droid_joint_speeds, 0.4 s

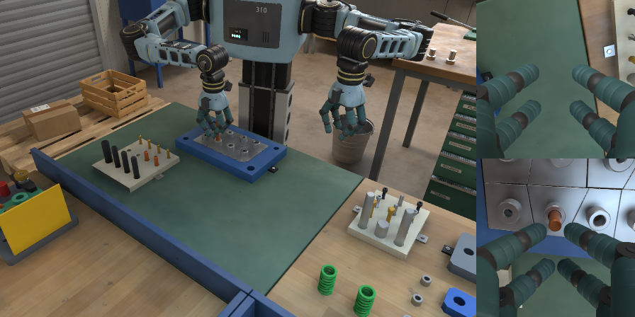R joints 77 18 -83 97 77 -94 -3, 430 -2 972, 0 0 -100, 17 99 0, 13, tips 19 -15 130, 19 15 131, -19 9 131, -19 -8 131. L joints 81 71 -70 102 -91 102 87, 459 359 1067, 0 0 -100, 55 83 0, 27, tips 18 21 131, 19 -22 131, -19 -21 131, -19 21 131. Torso joints 746. Base. Camera 1346 405 1570, -77 -28 -57, -35 94 1

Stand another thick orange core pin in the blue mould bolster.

[0.02, 0.35, 0.07, -0.16, 0.04, 0.04, -0.51, 0.88, 0.000, 0.002, 0.003, 0.000, 0.000, 0.000, 0.000, 0.012, 0.000, 0.000, -0.014, 0.000, 0.00, 0.00, 0.00, 0.00, 0.00, 0.00, 0.00, 0.76, 0.000, 0.000, 0.000, 0.000, 0.000, 0.000, 0.000, 0.000, 0.000, 0.000, 0.000, 0.000, 0.000, 0.000, 0.000, 0.000]
